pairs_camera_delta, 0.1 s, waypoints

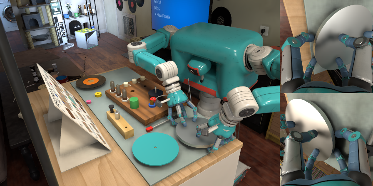R 179 113 895, 35 94 0, 29 -11 95, 52, tips 0 -33 123, 33 0 123, 0 33 123, -33 0 123. L 248 160 801, -18 63 76, -96 -29 1, 70, tips 0 42 123, 42 0 123, 0 -42 123, -42 0 123. Base. Camera 584, -6 -87 -49

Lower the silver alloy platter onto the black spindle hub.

R: position x=+7 y=+4 z=-9 rotation rx=+0.1 ry=+0.0 rz=+0.0 grip=-1 thumb thumb_x=+0 thumb_y=+0 thumb_z=+0 index index_x=+0 index_y=+0 index_z=+0 middle middle_x=+0 middle_y=+0 middle_z=+0 ring ring_x=+0 ring_y=+0 ring_z=+0 | L: position x=-7 y=-5 z=+8 rotation rx=-0.1 ry=-0.5 rz=-0.2 grip=-1 thumb thumb_x=+0 thumb_y=+0 thumb_z=+0 index index_x=+0 index_y=+0 index_z=+0 middle middle_x=+0 middle_y=+0 middle_z=+0 ring ring_x=+0 ring_y=+0 ring_z=+0 | base forward=+0 left=+0 turn_left=+0.0
